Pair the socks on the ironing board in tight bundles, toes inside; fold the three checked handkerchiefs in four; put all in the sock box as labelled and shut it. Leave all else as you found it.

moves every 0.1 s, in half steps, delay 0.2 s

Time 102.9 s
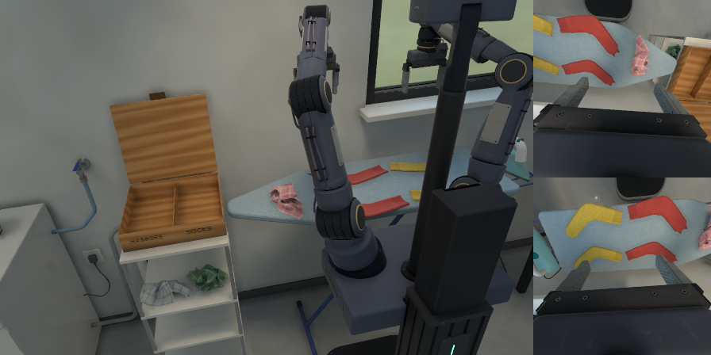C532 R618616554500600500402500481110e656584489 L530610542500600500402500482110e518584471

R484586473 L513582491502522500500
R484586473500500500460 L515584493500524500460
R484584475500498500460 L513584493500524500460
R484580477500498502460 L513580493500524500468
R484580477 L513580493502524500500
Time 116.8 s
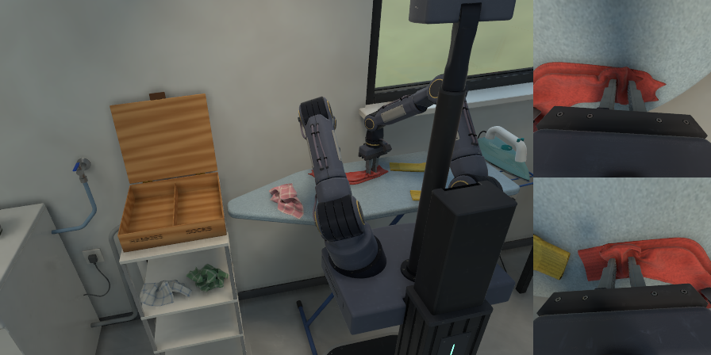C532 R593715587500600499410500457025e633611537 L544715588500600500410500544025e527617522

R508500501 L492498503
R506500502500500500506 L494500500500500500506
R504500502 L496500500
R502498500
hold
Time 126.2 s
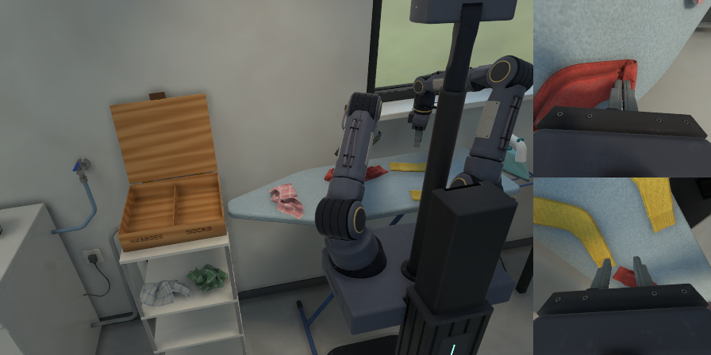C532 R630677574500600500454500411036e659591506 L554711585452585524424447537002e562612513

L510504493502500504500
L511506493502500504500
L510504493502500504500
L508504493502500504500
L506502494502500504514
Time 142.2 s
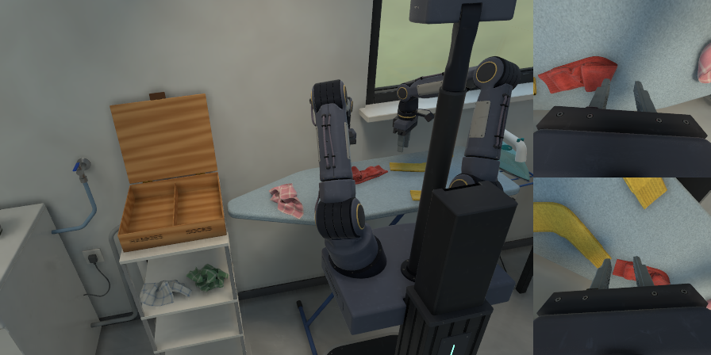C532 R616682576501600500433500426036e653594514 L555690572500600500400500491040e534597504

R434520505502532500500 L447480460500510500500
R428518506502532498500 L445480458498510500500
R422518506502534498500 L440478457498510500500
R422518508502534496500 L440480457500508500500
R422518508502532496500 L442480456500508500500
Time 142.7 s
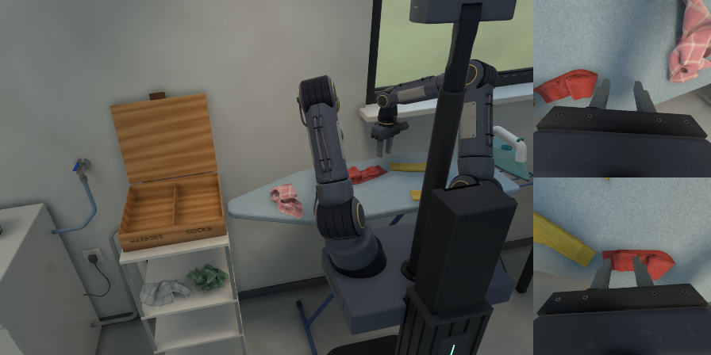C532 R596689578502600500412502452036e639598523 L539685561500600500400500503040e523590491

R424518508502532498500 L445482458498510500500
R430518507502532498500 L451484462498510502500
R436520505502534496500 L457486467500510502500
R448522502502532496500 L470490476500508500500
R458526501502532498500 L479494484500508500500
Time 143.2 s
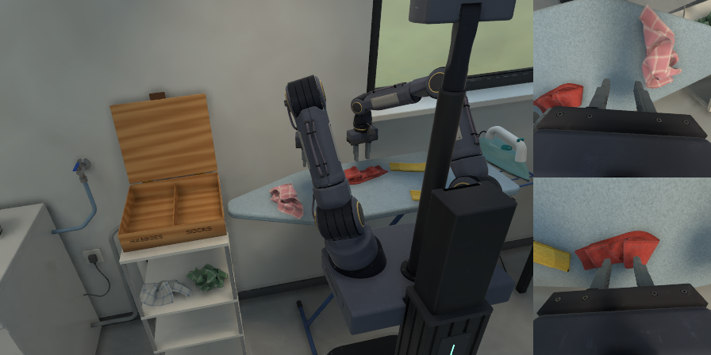C532 R576694580506600500402505481036e621604529 L524680551500600500401500511040e515587480

R470530498502526498500 L491496491
R480534496502520496500
R484540495502514494500
R486546497500514494500
R490550497500516494500
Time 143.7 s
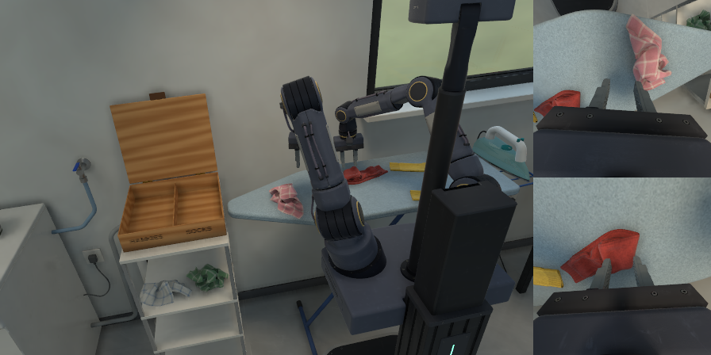C532 R567702580510600499401510505036e611610532 L520679548500600500401500516040e514586477

R496548496500514494500
R498530496502508496500
hold
hold
hold
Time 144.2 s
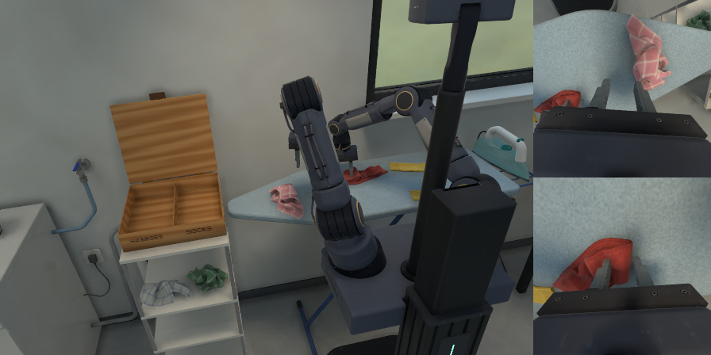C532 R564713580514599498402515515036e605616533 L520679548500600500401500516040e514586477

hold
hold
R502500500 L502498500
hold
hold
R502498498
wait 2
R502500498
R502502498
R504504498
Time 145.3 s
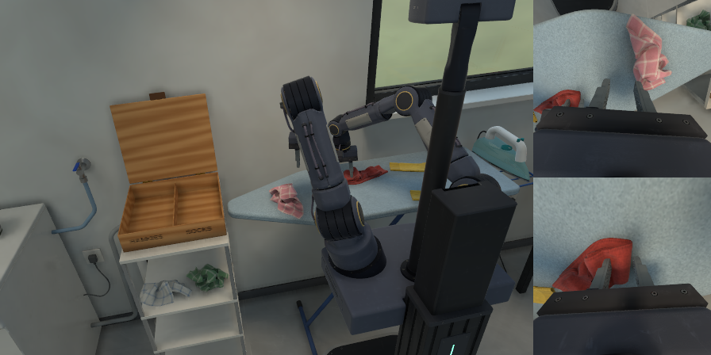C532 R565713580514599498402514515036e605616534 L521679548500600500401500516040e514586477

R504506498
R502506500
R502504500
R502504498
hold
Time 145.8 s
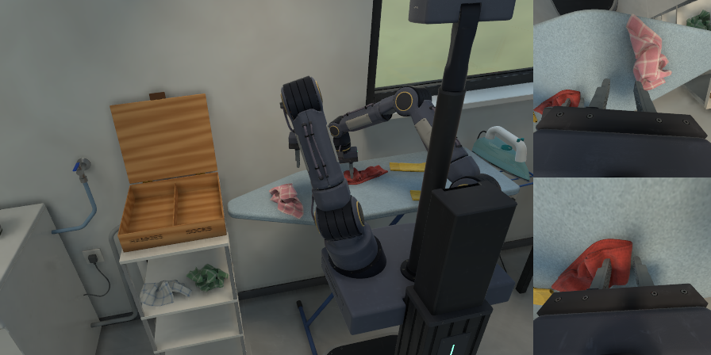C532 R565715580514599498402515515036e605616534 L521679548500600500401500516040e514586477

R502502498
hold
R502502498
R502504498
R502504498498500502494
hold
R504502498500500500500
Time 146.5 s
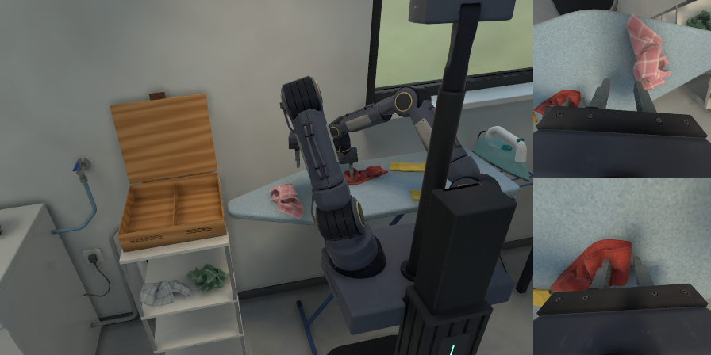C532 R565715580515599498402515515036e605617534 L521679548500600500401500516040e514586477

hold
R502502498
hold
R500504498
hold
hold
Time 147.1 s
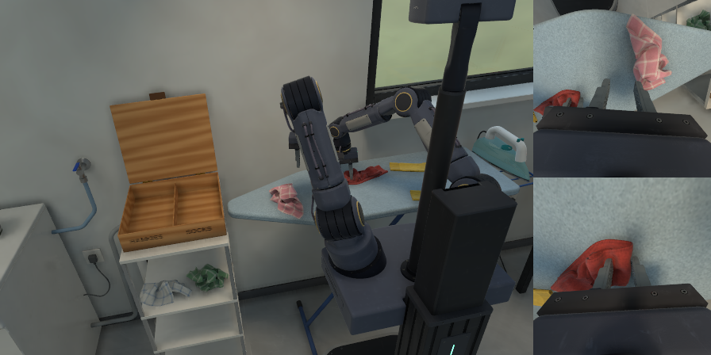C532 R565715580515599498402515515031e605617534 L521679548500600500401500516040e514586477

hold
hold
R500504498
hold
hold
R500504498500500502497
R500504498500500502490
R500504498500500502497
hold
hold
R500504498500500502509
hold
hold
R500504498500500502492
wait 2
R500504498500500502490
hold
R500504498500500502509
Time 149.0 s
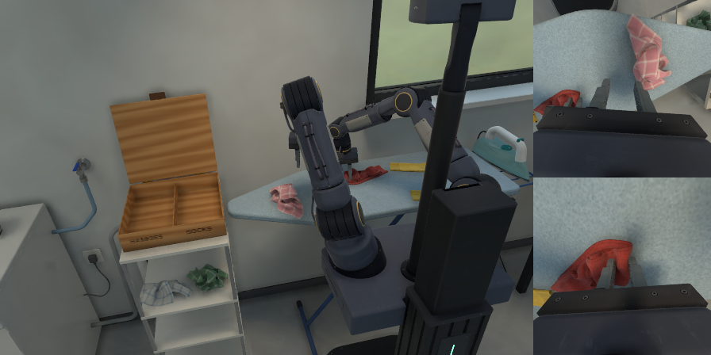C532 R565715580515599498402515515015e605617534 L521679548500600500401500516040e514586477

hold
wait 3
R504504498500500500491
hold
hold
hold
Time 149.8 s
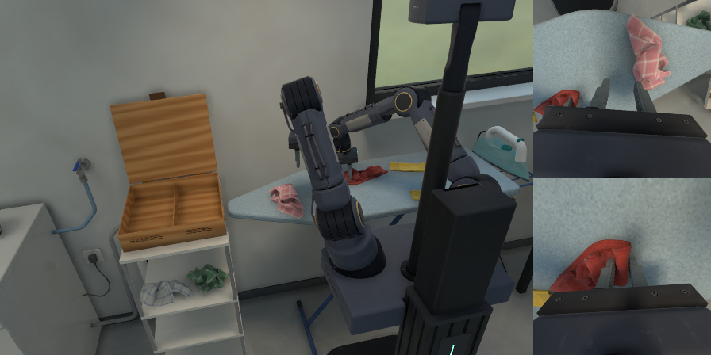C532 R565715580514599498402515515024e605617534 L520679548500600500401500516040e514586477

hold
L502500500
R498504500500500502495
hold
R500504498
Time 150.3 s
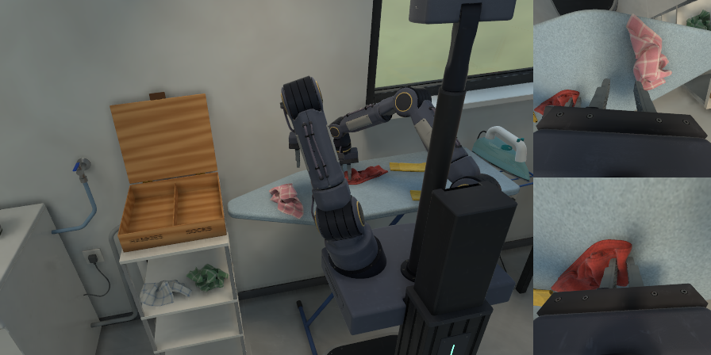C532 R565715580515599498402515516012e605617534 L521679548500600500401500516040e514587478

R500504498
R500504498500500502496
hold
hold
hold
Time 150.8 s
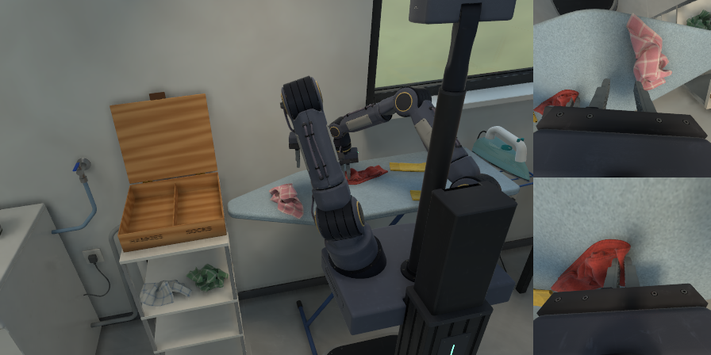C532 R565715580514599498402515516008e605617534 L521679548500600500401500516040e514587478

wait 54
R502490500500496506500
R504476502501492512500
R508468501501492514500
R512466501501492514500
R512470501501492514500
R514474503501490514500
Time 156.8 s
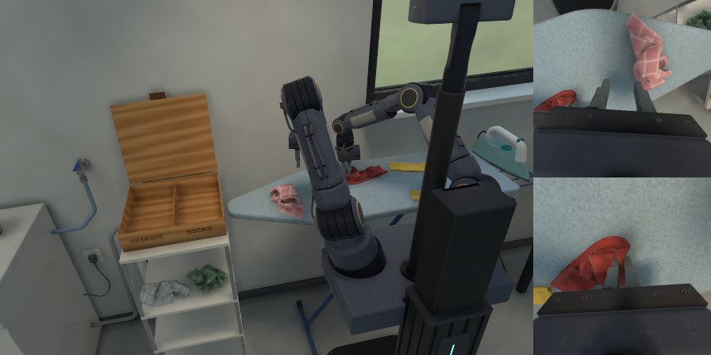C532 R566711580507600499401507511008e612612533 L521679548500600500401500516040e514587477

R518476505501486516500
R522476504499482518500
R525476506500480520500
R527478506498478520500
R531482508497478518500
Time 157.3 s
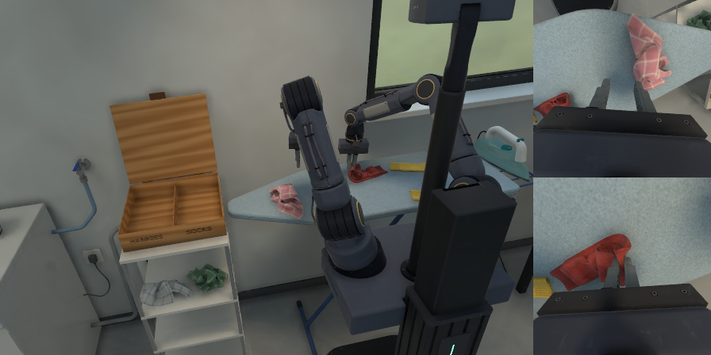C532 R570705582494600499400494500008e622608533 L521679548500600500401500516040e514586478

R533484507497478518500
R531488508499480518500
R533492507498480520500
R533496507496478520500
R533500509494478521500
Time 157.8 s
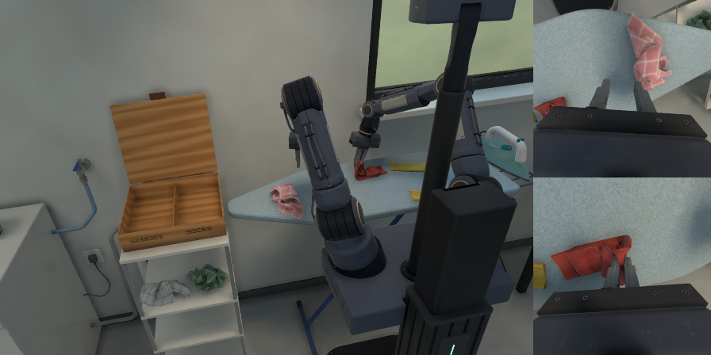C532 R578700584476597494405475479008e640608534 L521679548500600500401500516040e514586478

R531506510491480519500
R533512509491480519500
R533516509492478521500
R533518509492478521500
R533524509491480519500
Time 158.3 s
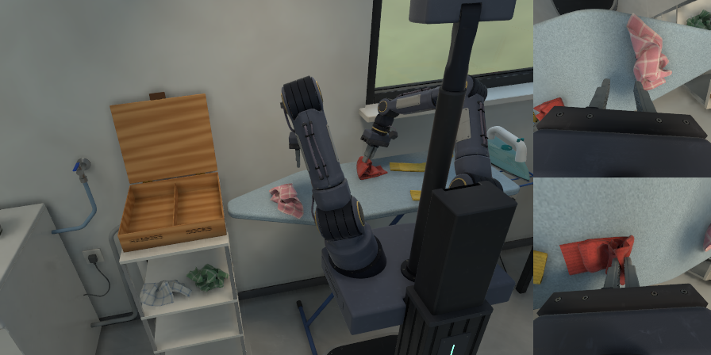C532 R587702587461590482417457464008e651617539 L521679548500600500401500516040e514586478

R531524510491482517500
R519516507495488512500
R508506501
hold
hold
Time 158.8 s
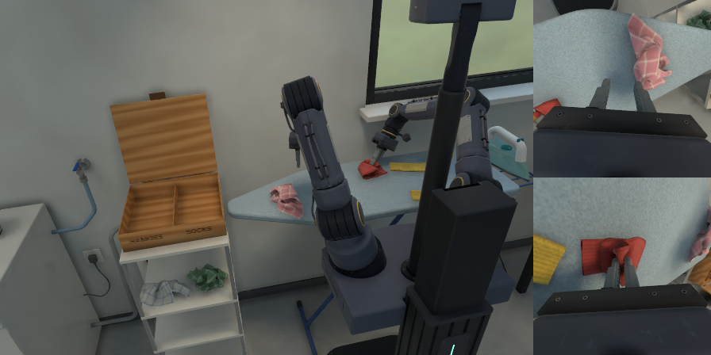C532 R594707590452583470430444456007e656627544 L521679549500600500401500516040e514586477

hold
hold
R498498498
hold
R498498498
hold
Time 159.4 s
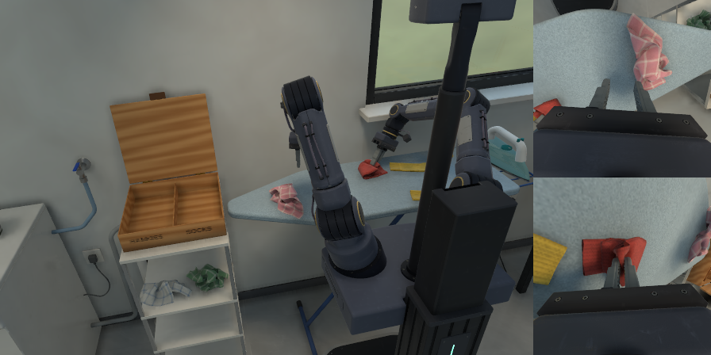C532 R594707590452583470430444455007e656627544 L521679548500600500401500516040e514586477

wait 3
R508504501498500502500
R518508505496498504500
R522510504496498504500
R518508505496500504500
R516506503496500506500
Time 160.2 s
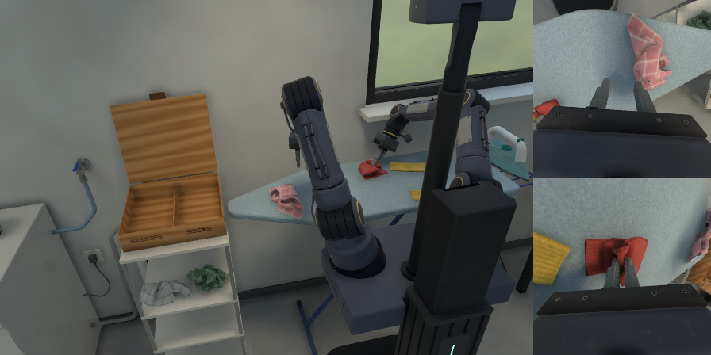C532 R596708591451581468432442456007e657630545 L521679548500600500401500516040e514586477

R514504503496500506500
R512504503496500506500
R510502501496500504515
R506500500498500502500
hold
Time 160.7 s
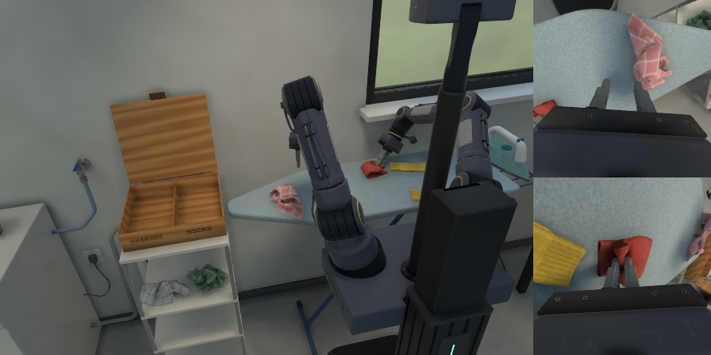C532 R600710592447578466435437458007e660633546 L521679548500600500401500516040e514586477

R502498500
hold
R502498498
R502496498
hold
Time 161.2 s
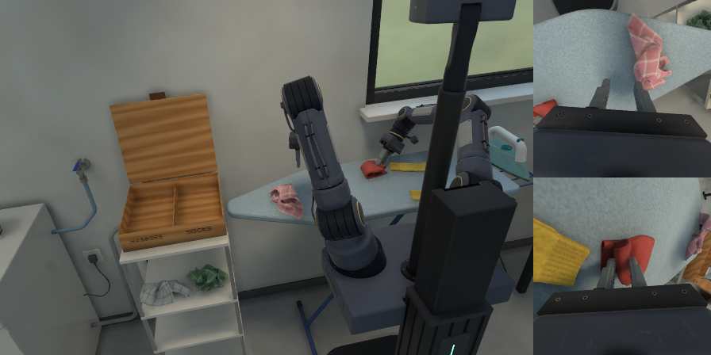C532 R601710592446577465435436459022e660634546 L521679548500600500401500516040e514586477

R504496500
R508492503502500498500
R512484505506500494500
R515476507505500492500
R517470509505500492500
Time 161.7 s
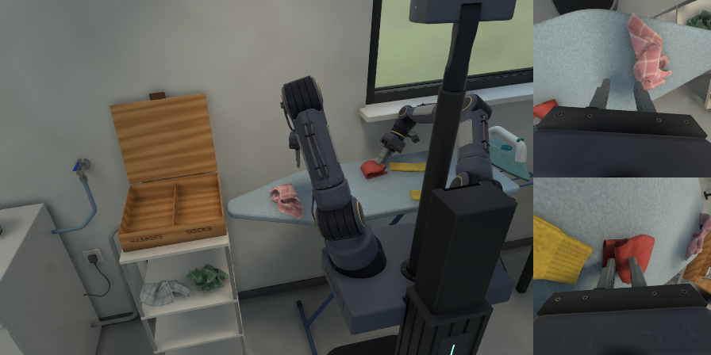C532 R602709593447578466435437458022e660634546 L521679548500600500401500516040e514586477

R515468509505500492500
R512468505505500492514
R508468501509504485500
R502468498514506477500
R499464492516508473500
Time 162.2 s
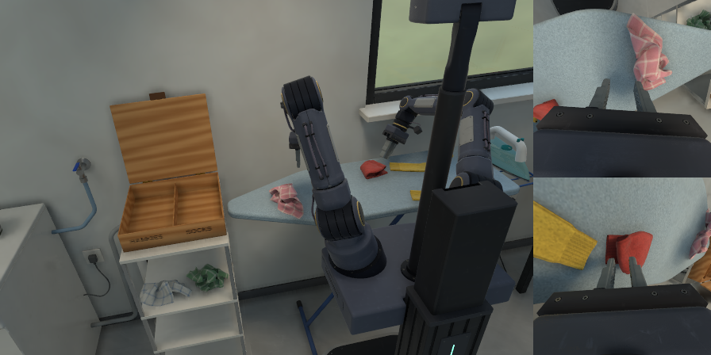C532 R606701596455585471428447455022e659626542 L521679548500600500401500516040e514586477

R499464490516510473500
R501466488514510473500
R501464486514508473500
R501462484514508473500
R501464484514508475500
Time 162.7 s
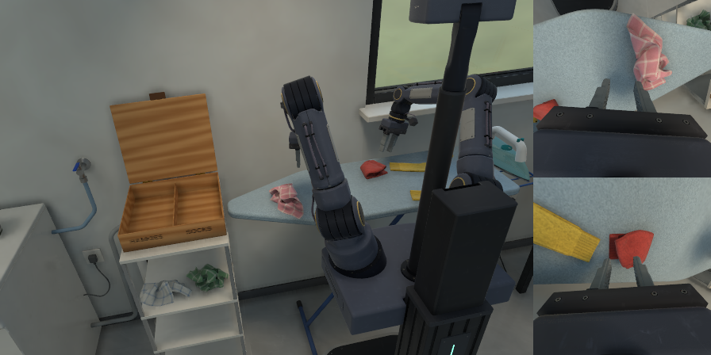C532 R606692593476596487414473456036e653610534 L521679548500600500401500516040e514586478

R501476488509506483500
R502490494504502494500
hold
hold
hold
